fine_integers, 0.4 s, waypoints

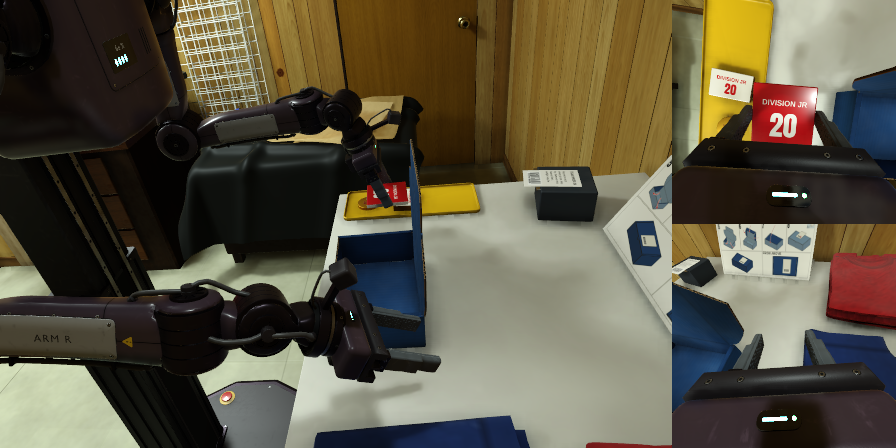R 501 -248 949, 84 22 -50, 25 -97 0, 60. L 470 235 905, 34 0 -94, -1 -100 0, 89. Base. Camera 486 -655 1405, -13 83 -54, 99 6 -15
50055,-24818,94944,-25930,-3319,-14954,6012,46994,23500,90501,30935,-155,5460,8950,0,0,0

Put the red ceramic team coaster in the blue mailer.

50109,-24789,94925,-25939,-3319,-14949,6012,45453,9119,90619,30921,-177,5405,7954,-6,0,-1
